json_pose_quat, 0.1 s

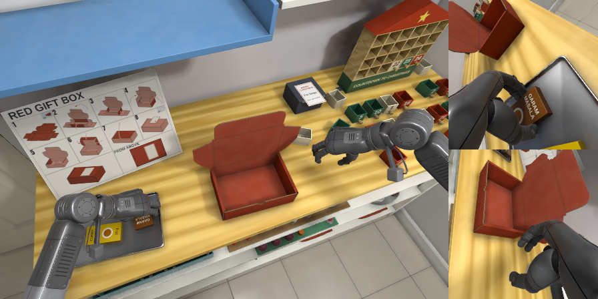R 507 -274 164, 15 -9 -98, 46 89 -1, 44, tips 15 17 124, 24 76 125, 6 76 125, -10 40 66, -22 39 59. L 519 281 22, 21 2 -98, -10 100 0, 49, tips 15 -15 124, 23 -79 125, 6 -79 125, -9 -40 61, -21 -39 56. Base. Camera 188 117 795, 55 -14 -83, -22 -97 2
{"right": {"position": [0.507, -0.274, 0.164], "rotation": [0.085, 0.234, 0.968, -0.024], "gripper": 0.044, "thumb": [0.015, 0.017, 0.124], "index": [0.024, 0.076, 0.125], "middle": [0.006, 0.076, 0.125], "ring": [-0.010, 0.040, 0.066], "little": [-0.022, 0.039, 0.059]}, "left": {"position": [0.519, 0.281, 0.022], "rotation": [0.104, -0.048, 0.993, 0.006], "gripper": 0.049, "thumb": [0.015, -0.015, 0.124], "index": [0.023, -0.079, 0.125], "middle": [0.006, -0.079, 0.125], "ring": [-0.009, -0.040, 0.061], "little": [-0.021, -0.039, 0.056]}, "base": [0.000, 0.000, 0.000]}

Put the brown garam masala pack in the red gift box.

{"right": {"index": [0.024, 0.077, 0.125], "ring": [-0.010, 0.040, 0.065]}, "left": {"position": [0.519, 0.281, 0.027], "gripper": 0.035, "thumb": [0.016, -0.023, 0.123], "index": [0.023, -0.074, 0.124], "middle": [0.006, -0.075, 0.124], "ring": [-0.010, -0.040, 0.059], "little": [-0.020, -0.039, 0.054]}}
